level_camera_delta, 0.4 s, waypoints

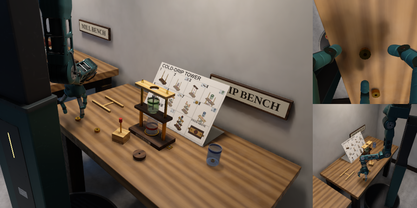R -360 629 1114, 0 100 1, 99 0 13, 93, tips 0 -55 153, 47 27 152, -47 27 152. Base. Camera 687, 3 45 89, 100 -6 0

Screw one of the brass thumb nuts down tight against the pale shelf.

R501532500499500500468t500519500i484491500m516491500 B500500500
